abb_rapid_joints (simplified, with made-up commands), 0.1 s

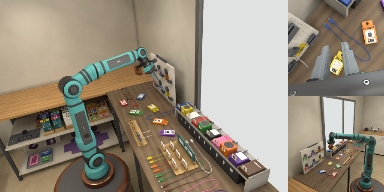R joints -16 -6 94 -25 76 -120, 655 73 1097, 36 -33 -87, -67 -75 1, 20. Camera 97 -1264 1759, 28 83 -48, 92 -37 -11
MoveAbsJ [-15.9,-5.8,94.4,-25.4,76.5,-119.6], v10, fine, tool0;
g_MoveTo 20.1;

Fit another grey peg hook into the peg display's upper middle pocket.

MoveAbsJ [-14.4,-5.4,97.3,-29.5,83.6,-98.8], v300, fine, tool0;
